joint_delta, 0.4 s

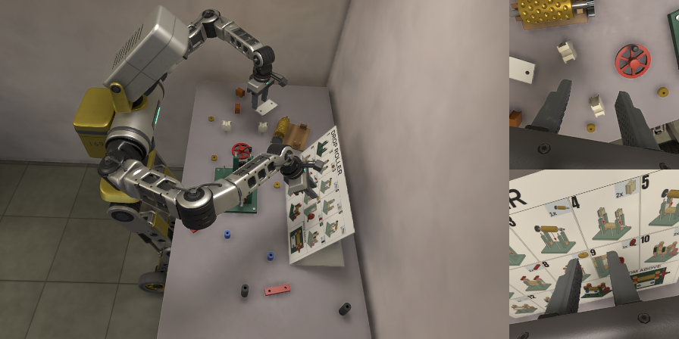R joints 111 35 -110 87 76 -61 -120, 623 -181 235, 60 -2 -80, -3 -100 0, 29. L joints 109 50 -101 101 -77 92 13, 446 230 218, 0 -1 -100, -60 -80 1, 49. Torso joints 444. Base. Camera 393 -799 1166, 4 59 -80, 100 2 6

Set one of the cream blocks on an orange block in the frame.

L419526458447430416651500 B500500500
